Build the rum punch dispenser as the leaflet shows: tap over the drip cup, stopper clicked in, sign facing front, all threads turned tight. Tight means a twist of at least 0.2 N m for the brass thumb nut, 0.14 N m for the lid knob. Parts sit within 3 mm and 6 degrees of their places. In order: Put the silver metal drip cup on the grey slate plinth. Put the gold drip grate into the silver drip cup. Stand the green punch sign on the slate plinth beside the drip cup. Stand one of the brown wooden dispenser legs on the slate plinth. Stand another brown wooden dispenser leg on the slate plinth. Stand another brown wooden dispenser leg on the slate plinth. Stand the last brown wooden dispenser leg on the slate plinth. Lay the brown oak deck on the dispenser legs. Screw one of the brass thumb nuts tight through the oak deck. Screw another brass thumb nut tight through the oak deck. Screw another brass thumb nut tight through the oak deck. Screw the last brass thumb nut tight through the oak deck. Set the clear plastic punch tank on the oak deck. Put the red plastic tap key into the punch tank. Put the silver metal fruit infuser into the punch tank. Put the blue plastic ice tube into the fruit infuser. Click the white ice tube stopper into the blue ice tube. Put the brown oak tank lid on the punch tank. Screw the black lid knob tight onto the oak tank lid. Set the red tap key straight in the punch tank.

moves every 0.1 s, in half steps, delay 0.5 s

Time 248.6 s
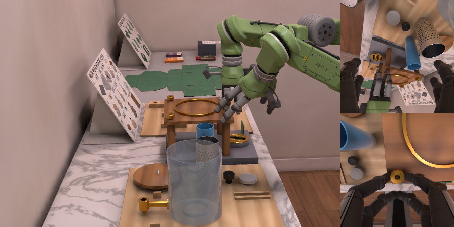C520 R544627602500600501501499600020t518483647i518518647m482505643r482492643e615572632 L547612559476582552409500458126t518574646i518426647m482426647r482574646e631589551

R502498506498480501500t500498500i500502500m500502500r500498500
R501498508498462501500t500498500i500502500m500503500r500497500
R500498511500442500500t500494500i500505500m500509501r500492501
R495500510500416500500m500513502r500490502
R492500512500396500500t500498500i500502500m500512503r500490503
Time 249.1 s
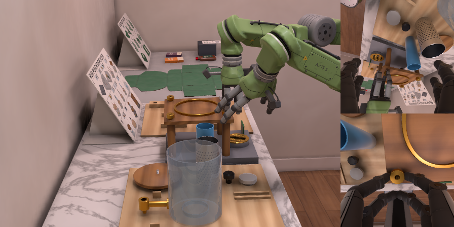C520 R544627603500600501498499600023t518481647i518520647m482506643r482491643e615572632 L547612559476582552409500458126t518574646i518426647m482426647r482574646e631589551

R488498509500386500500m500509502r500493502e483520500 Le497498499
R487498505500384500500i500499500r500495502
R489500500500384500500m500503501r500497501
R492496497498384501500
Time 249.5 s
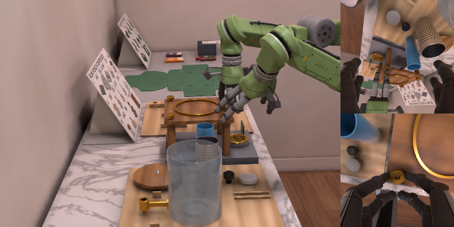C520 R543627604500600500456500590032t518476647i518524647m482514644r482485644e614574633 L547612559476582552409500458126t518574646i518426647m482426647r482574646e631589551

R495498493498384501500
R498500494500384500500
R502500495500384500500
R504500494500384500500
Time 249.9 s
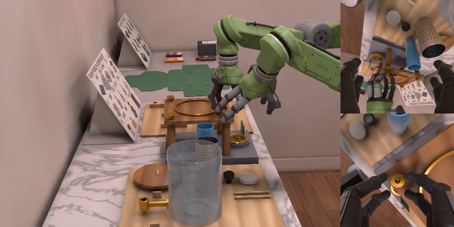C520 R540628605500600501403500526032t518476647i518524647m482522646r482477647e611577633 L547612559476582552409500458126t518574646i518426647m482426647r482574646e631588551

R505498496498384501500
R506498500500384500500
R505500502500384500500
R503500501500384500500
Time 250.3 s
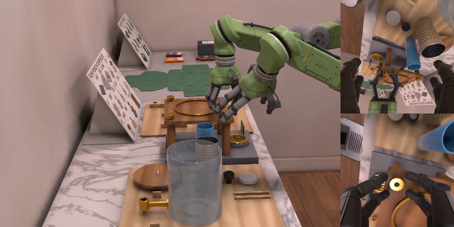C520 R539628604500600501412501453032t518476647i518524647m482523647r482477647e609579632 L547612559476582552409500458126t518574646i518426647m482426647r482574646e631588551

R503498503500384500500
R503498501500384500500
R503498503500384500500
R505500502500384500500
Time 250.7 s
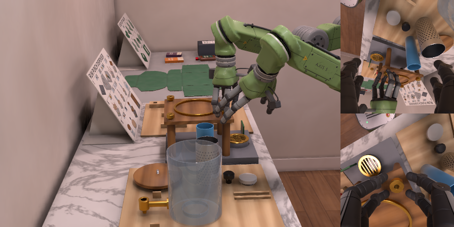C520 R539628603500600501479501402032t518476647i518524647m482523647r482477647e609582631 L547612559476582552409500458126t518574646i518426647m482426647r482574646e631588551

R503498501500384500500
R503498501500384500500
R503498503500384500500
R505500502498384501500
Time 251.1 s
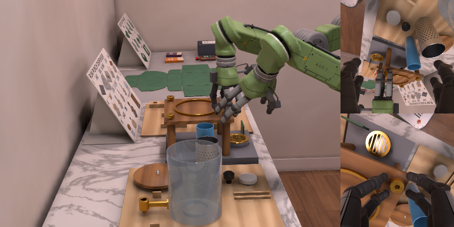C520 R539628603500600501560500420032t518476647i518524647m482523647r482477647e609584631 L547612559476582552409500458126t518574646i518426647m482426647r482574646e631588551

R503498501498386501500
R503498503500390500500
R503498503500408500500
R504498500500434500500
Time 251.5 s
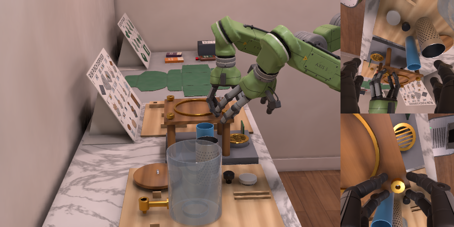C520 R539628603500600501600500494032t518476647i518524647m482523647r482477647e608586631 L547612559476582552409500458126t518574646i518426647m482426647r482574646e631588551

R505498502500466500500
R503498503500488500500
hold
hold
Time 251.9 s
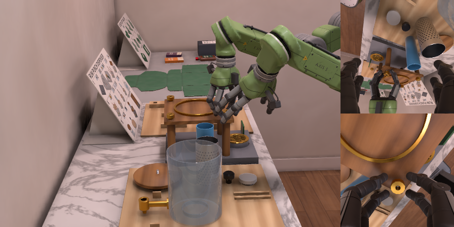C520 R539628603500600500567500574032t518476647i518524647m482523647r482477647e608588631 L547612559476582552409500458126t518574646i518426647m482426647r482574646e631588551

Rt501504500i500496500m500497500r500503500
R504498500500502500500t501506500i500494500m500495500r500505500
R504498500500504500500t500506500m500495500r500505500
Rt500506500i500494500m500495500r500505500
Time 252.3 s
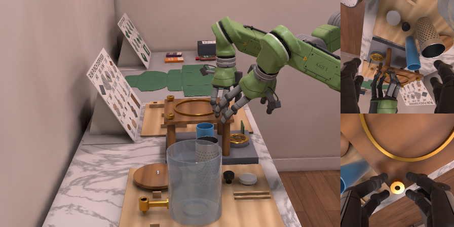C520 R539628603500600500555499584032t518476647i518524647m482523647r482477647e608588630 L547612559476582552409500458126t518574646i518426647m482426647r482574646e631588551

R503498503501502502500t500506500i500494500m500495500r500505500
R503498503501502502500t500506500i500494500m500495500r500506500
R503498503498502501500t500506500i500494500m500495500r500506500
R503498503498502501500t500506500i500494500m500495500r500506500
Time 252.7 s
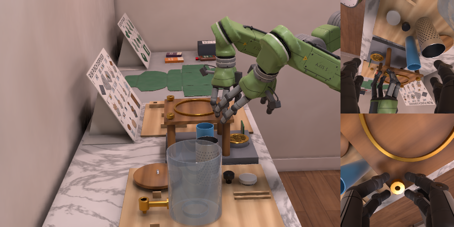C520 R539628602500600501556499583022t519482647i518519647m482520647r482481647e608588630 L547612559476582552409500458126t518574646i518426647m482426647r482574646e631588551

R503498503500504500500t500506500i500494500m500495500r500506500
Rt500505500i500494500m500494500r500506500
R503498501500508500500i500494500m500494500r500506500
R505498502500514500500i500496499m500494499
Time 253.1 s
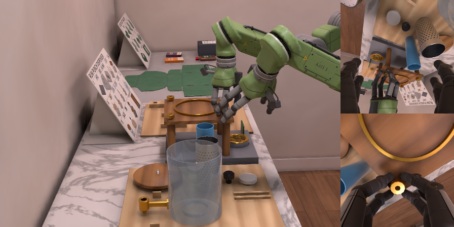C520 R539628603500600500557500582006t518490647i518512647m482513647r482488647e608588630 L547612559476582552409500458126t518574646i518426647m482426647r482574646e631588551

R505498502500530500500t500510495i500486493m500488494r500513494
R503498503500552500500t500518490i500476485m500477486r500523486
R503498501500580500500t500522487i500471482m500473483r500527482
R503496501500604500500
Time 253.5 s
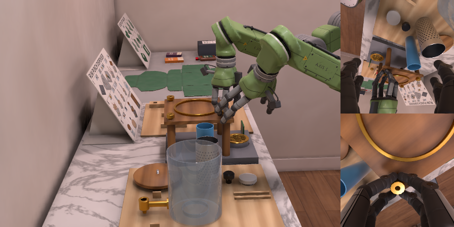C520 R539628602500600500560500580000t519494648i518508648m482509647r482492647e608588630 L547612559476582552409500458126t518574646i518426647m482426647r482574646e631588551

R503496503500614500500t500522487i500470481m500472482r500527482
R503496503501616502500t500524485i500467478m500469479r500530479
R504496500501618502500t500527483i500464474m500466476r500533476
R504496500498618501500t499528482i500463473m500465475r500534475
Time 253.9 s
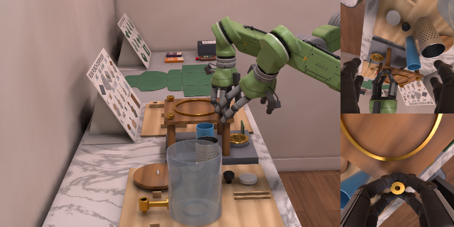C520 R539629603500600501585500552000t519495647i518505646m482506646r482496646e608587631 L547612559476582552409500458126t518574646i518426647m482426647r482574646e631588551

R503496501498618501500e498490501
R503496503500616500500t499527482
R503496501500616500500
R503496501500618500500
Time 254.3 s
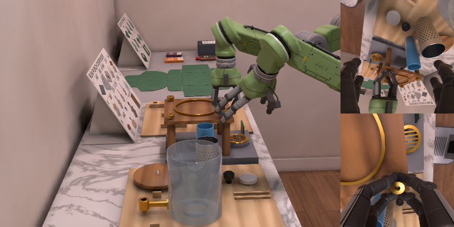C520 R539629603500600501595500469000t519496646i518505646m482506646r482496645e609585631 L547612559476582552409500458126t518574646i518426647m482426647r482574646e631588551

R503496501500618500500
R503496501500618500500e500484500
R503496501500618500500
R503496501501616502500
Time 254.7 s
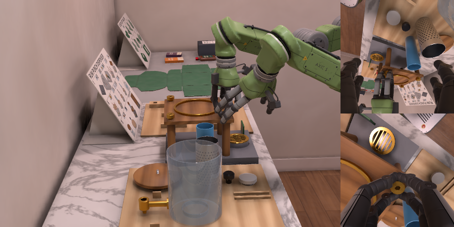C520 R539629603500600501538500408000t519497646i518504646m482505645r482498644e609582631 L547612559476582552409500458126t518574646i518426647m482426647r482574646e631589551

R503496503501616502500
R503494503498618501500
R503494501498618501500e499484503
R503496501501616502500
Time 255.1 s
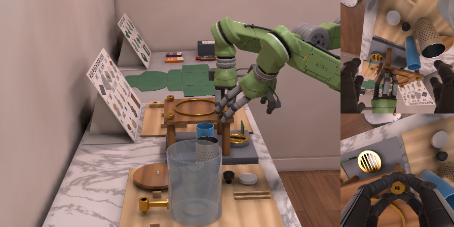C520 R539629603500600501444501417000t519496646i518503645m482505645r482498644e610578631 L547612559476582552409500458126t518574646i518426647m482426647r482574646e631588551

R503496501501618502500
R503496503500618500500e498484501
R503494503498618501500e496494501
R503496501500616500500e497498499
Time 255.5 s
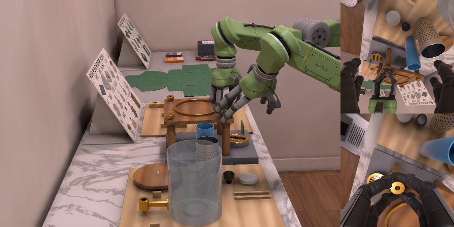C520 R539629603500600500402500478000t519496646i518504646m482505645r482499644e611575632 L547612559476582552409500458126t518574646i518426647m482426647r482574646e631588551

R503496501500616500500r500531477e497498499
R503494503500614500500e497498499
R503496503501596502500i500466475m500465475
R503496503501574502500
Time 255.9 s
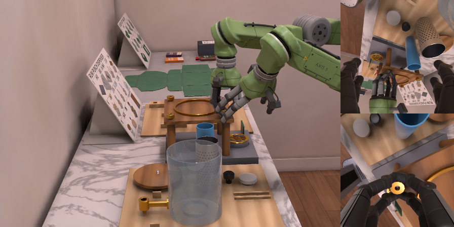C520 R539629603500600500421500561000t519495646i518503645m482505645r482499644e611572632 L547612559476582552409500458126t518574646i518426647m482426647r482574646e631588551

R503496503500542500500
R503496503t499523487i500472482m500471482r500524484
Rt499521488i500474484m500474484r500522487
hold
